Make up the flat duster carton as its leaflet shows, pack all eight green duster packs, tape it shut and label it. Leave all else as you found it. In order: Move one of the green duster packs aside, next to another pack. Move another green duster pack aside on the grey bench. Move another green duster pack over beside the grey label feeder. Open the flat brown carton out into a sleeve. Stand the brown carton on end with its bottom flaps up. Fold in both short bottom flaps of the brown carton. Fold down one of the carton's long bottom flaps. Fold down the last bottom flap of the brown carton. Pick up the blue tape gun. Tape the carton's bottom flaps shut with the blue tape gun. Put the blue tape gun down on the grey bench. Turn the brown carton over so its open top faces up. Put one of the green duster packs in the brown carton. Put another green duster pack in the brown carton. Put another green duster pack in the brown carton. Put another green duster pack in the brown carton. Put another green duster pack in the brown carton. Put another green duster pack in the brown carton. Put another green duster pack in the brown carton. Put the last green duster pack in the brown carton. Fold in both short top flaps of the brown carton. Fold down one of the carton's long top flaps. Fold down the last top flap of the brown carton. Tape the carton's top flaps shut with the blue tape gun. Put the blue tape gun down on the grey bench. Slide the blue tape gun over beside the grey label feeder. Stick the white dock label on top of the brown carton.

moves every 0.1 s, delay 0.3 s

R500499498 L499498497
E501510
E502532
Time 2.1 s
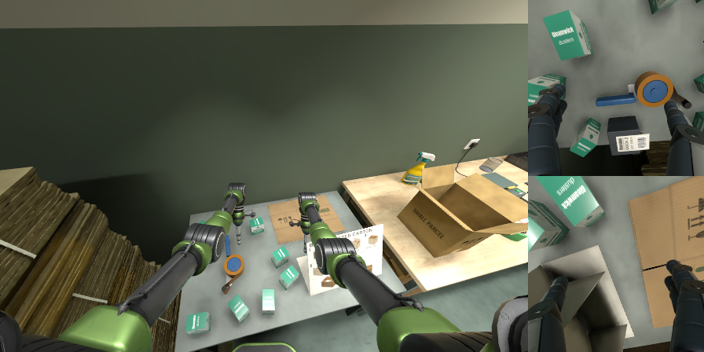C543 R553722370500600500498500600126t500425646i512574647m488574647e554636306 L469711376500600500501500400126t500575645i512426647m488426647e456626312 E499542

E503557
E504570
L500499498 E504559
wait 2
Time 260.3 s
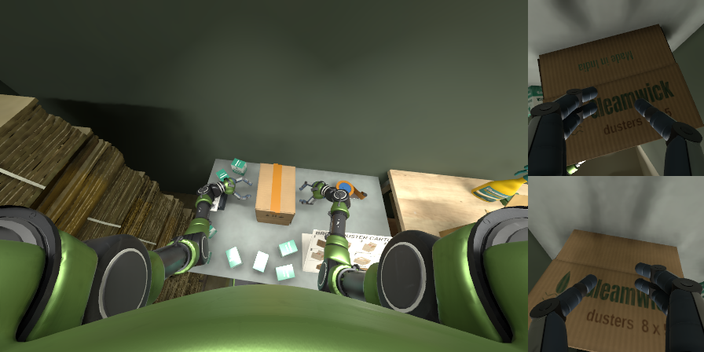C561 R554726348445582514507521403050t500466646i512534647m488532647e556657246 L479726355586552503517466592049t500534645i512467647m488467647e441654267 E500560

hold
hold
L501499500
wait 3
R489500501493500507500 L513500498497500497500
R478501502488500513500 L525500497494501495500
R475500503488500513500 L528500496494501495500
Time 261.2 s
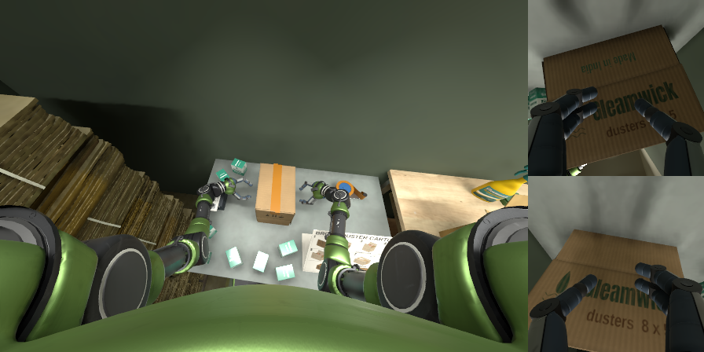C561 R554726348445582514507521403050t500466646i512534647m488532647e556657246 L479726355585553502519466592049t500534645i512467647m488467647e441653268 E500560

R479500502 L524500497
R485499501 L516500498
R490497500498500501500 L509497498499500499500
R491487501497499502500 L503488498497500498500
R490476503494499504500 L500477499494500496500
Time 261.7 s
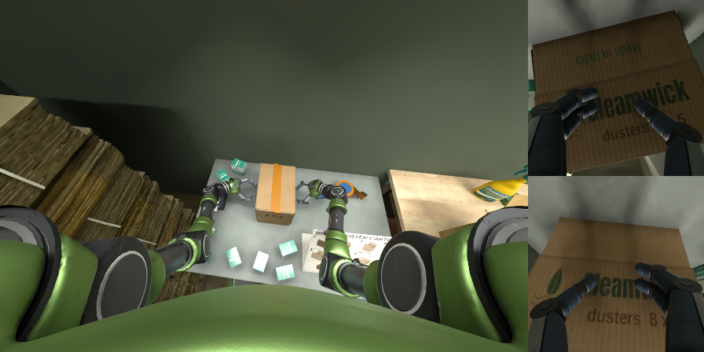C561 R548726349436577506505512401050t500466646i512534647m488532647e558656251 L485726355587549498519470594049t500534645i512467647m488467647e442653269 E500560

R487468507490498508500 L496469501489500494500t500503501
R483465510485498512500 L492466503484499491500
R479465514479498516500t500497501 L487466506478498486500t500504501
R475466516475499519500t500496501 L484467507473497483500
R472469517471501522500 L481469507469495479500
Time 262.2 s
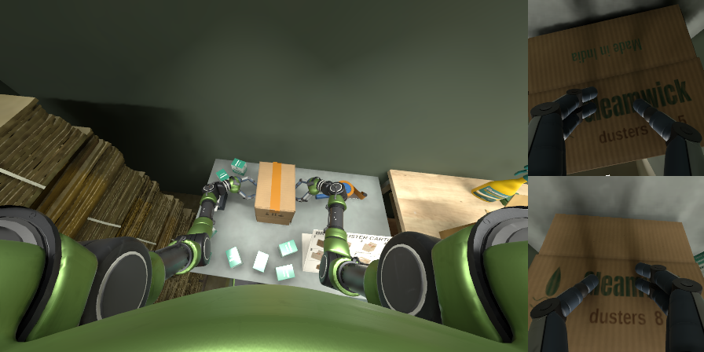C561 R545722350434575502504507400048t500468645i512534647m488533647e558656253 L487722355588547498517474595048t500532645i512467647m488467647e442654267 E500560

R470472517468503523500t500496501 L480473506467493477500t500504502
R470475515467505522500t500496501 L480477505467490476500
R471478514466507521500t500496501 L481480503467488476500m500498501
R472482511466509520500t500496501m500501500 L482483502467489476500
R473485509466511519500t500496501 L483486500467490475500
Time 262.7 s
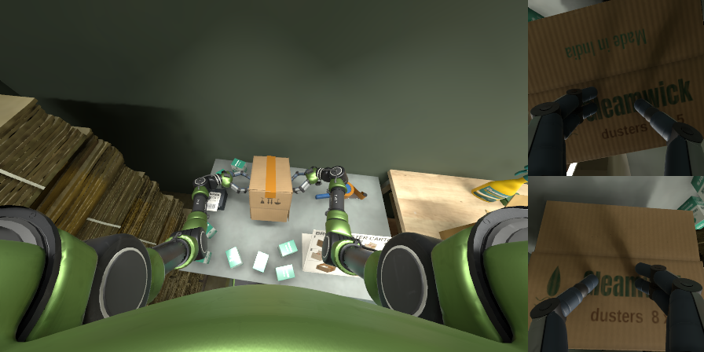C561 R537708356417553481506474404049t500467645i512534647m488533646e562653268 L479708358597522491508507599049t500534645i512467647m488468646e439652271 E500560

R474488506467513517500 L484489500467490475500m500497501
R475491504467514515500 L486491499468490475500t500501500i500499500m500499500
R477493501467515512500m500502501 L488493497468489476500
R479495499467516511500 L490494495467488478500m500501499
R482497497467517510500m500503501 L493496494467487480500t500499500
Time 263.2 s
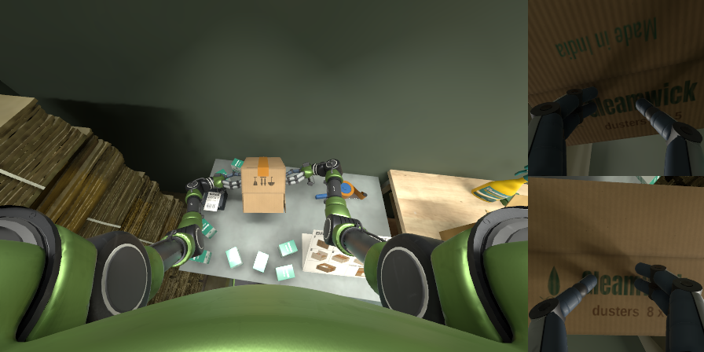C561 R528700361404519478505436423050t500465645i512534647m488532646e564648281 L470701360599489505501548588051t500536646i512468647m488467647e436652272 E500560

R484499495467517509500 L495497493467486481500i500498500
R487500493467517509500 L497499492467486483500
R489502491467517508500t500498501m500503501 L499500491467487485500t500498501
R492504490467518507500t500499501m500500499 L502501490467488488500t500497500i500502500m500502500
R494505488467518506500m500499499 L505502490466488490500t500494499i500505499m500504499
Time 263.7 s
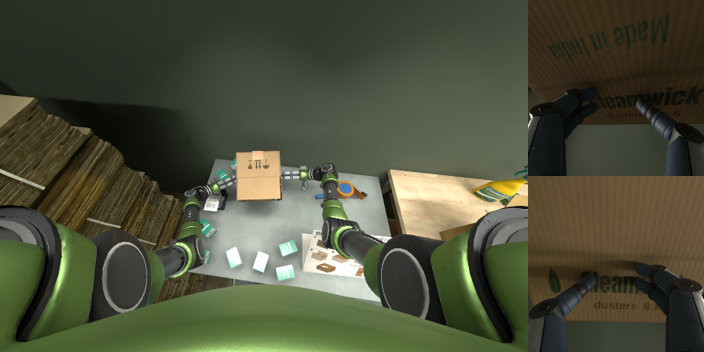C561 R522698362400499497502410457051t500465645i512533647m488532647e562650278 L464699360590470533505580559051t500536645i512467646m488467646e438654263 E500560

R496506486467518504500t500499501 L508504489466489492500t500491498i500508499m500507499
R498508484468518503500i500499500m500499500 L510505488466491494500t500499500i500499500m500498500
R501510482467518501500 L512507488467493495500t500502502m500496501
R503512481467518500500i500498501 L513508488467494496500i500495501
R505512480467517499500 L516510488467496498500t500503502
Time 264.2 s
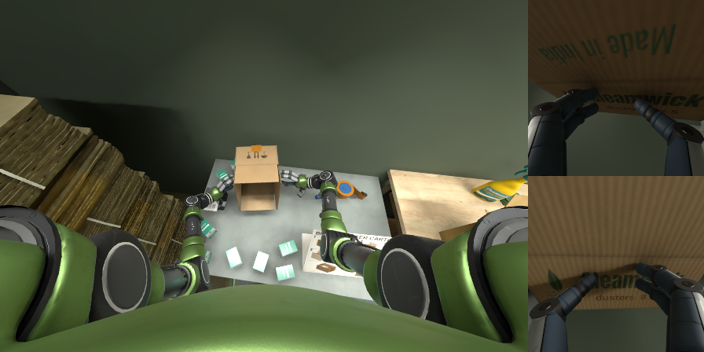C561 R521699360403495523505400500051t500466646i512534646m488533646e560653268 L462700358577480561510597520044t500532644i512470646m488471646e444657247 E500560

R506514479467517499500i500497500 L518512487467498499500i500499500
R508515478467516498500i500497500 L521514487467500499500t500502501
R510517477467515498500 L523516487467501499500
R512519477467514498500t500499500 L525518487467502500500
R513521476467514498500i500497500 L526520487467503500500
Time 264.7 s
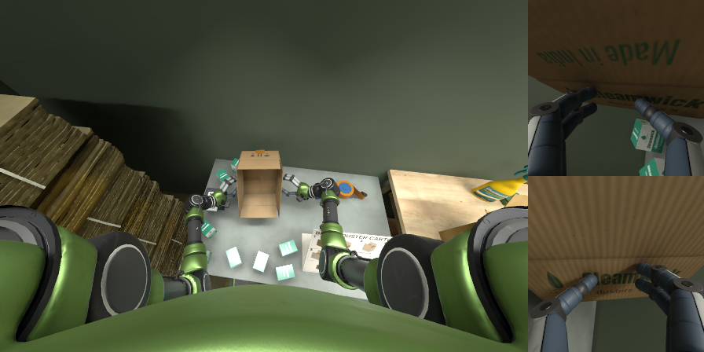C561 R524704355410509543508408537051t500466646i512534647m488533646e558656256 L465704355570505571512598482049t500534645i512467647m488467647e446656239 E500560

R515523476467513497500 L528522487467505500500
R516525476467513497500 L529524487467505500500t500502501
R518528476467512497500t500497501 L531527487468506500500
R518531476467511498500 L532529487468506501500
R518533478468510498500 L531532488469505501500
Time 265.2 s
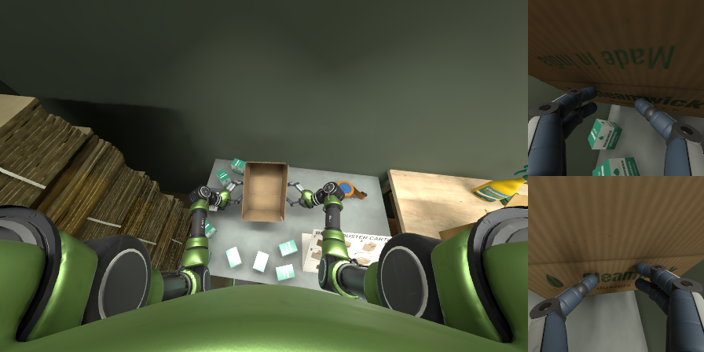C561 R532712345422537550517435574049t500467645i512533647m488533646e557656250 L473713350571539559508579439049t500534645i512467646m488467647e445657244 E500560

R517535480470508499500t500496501 L530534489472504501500
R514535483475507499500 L527534491476503501500t500502501
R510534486480506499500t500495502 L523533492481503500500
R505533490486504500500 L518531494486502500500
R501530493490503500500 L514528494490500499500
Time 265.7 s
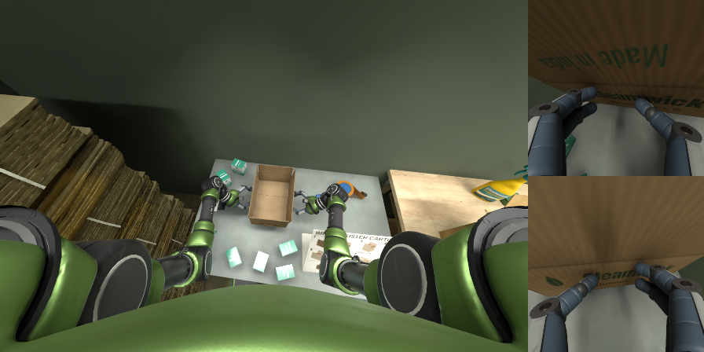C561 R541724337431561539526471592048t500467645i512533647m488533646e559656254 L482725345572561533500547412050t500534646i512467646m488467647e444655260 E500560

R498522495t500494501 L510520495494499499500
hold
R495507498t500493501 Lt500505501
Ri500501500 Lt500507501
hold
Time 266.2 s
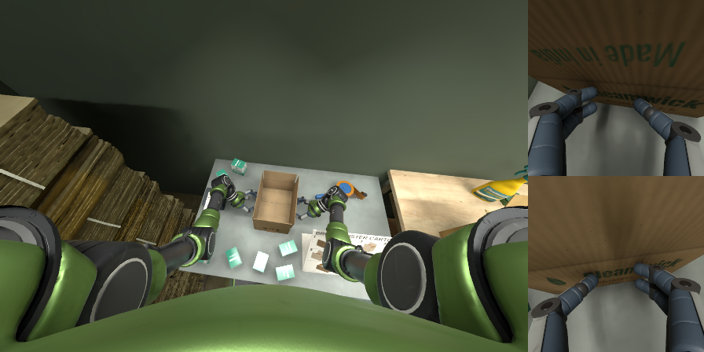C561 R545736333433568529530489595047t500468645i512531647m488533646e562654262 L487736343571567519496531405048t500532645i512467646m488467647e446652273 E500560

Rt500493501 Lt500508502
Lt500508502
Lt500508502
R496502499i500502500 L504501498t500508502
R502501498 L498501499
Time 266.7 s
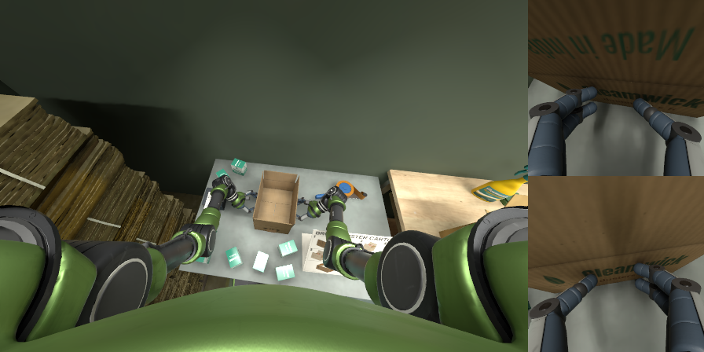C561 R546738333433569528530491595049t500466645i512531646m488533646e562654263 L487738343571568517496529404048t500532645i512467646m488467647e446651275 E500560

R510499496 L490499500t500509501
R522493494 L478493502t500508501
R531483496505500500500t500494500i500507500m500507500 L471483510502497498500t500507499i500494500m500494500
R531472506519495501500t500491499i500513500m500513500 L478474528508489492500t500508499i500487500m500487500
R527463516533489502500t500493499 L490466546515480485500t500506499
R522455523545483502500 L496458560519473480500
